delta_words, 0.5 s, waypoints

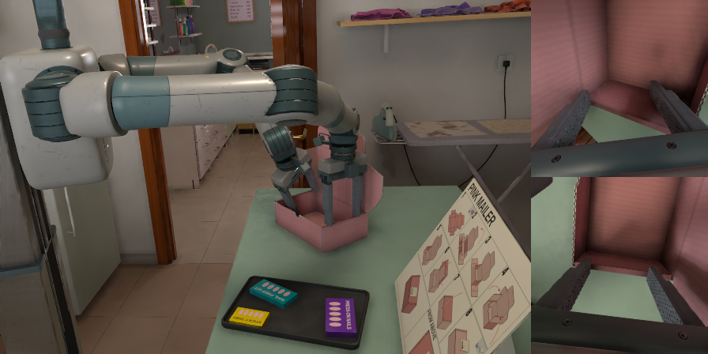R 179 523 1138, 0 100 0, 85 0 53, 86. L 92 548 1329, 29 86 42, -65 50 -57, 91. Base. Camera 610, -2 33 94, 100 6 0

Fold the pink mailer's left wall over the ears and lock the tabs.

R right 2 down 13 near 1 tipaway 0 L right 3 up 6 near 8 tipnear 2 ccw 4 tipleft 1 close 1 B500500500
